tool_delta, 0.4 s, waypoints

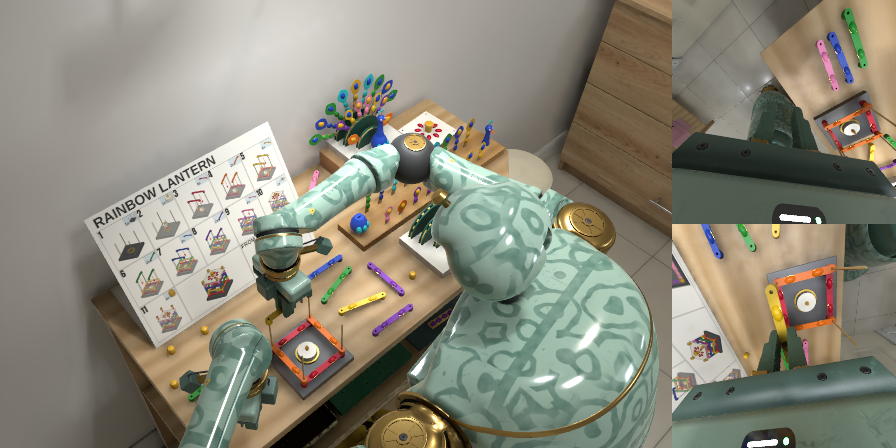R -94 1027 682, 0 100 0, 67 0 -74, 11. L -136 1035 473, -1 100 0, 12 0 99, 22. Base. Camera 1166, 0 76 65, 100 0 0

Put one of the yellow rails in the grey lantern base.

R500499551500500500489 L500500500500500500500 B500500500
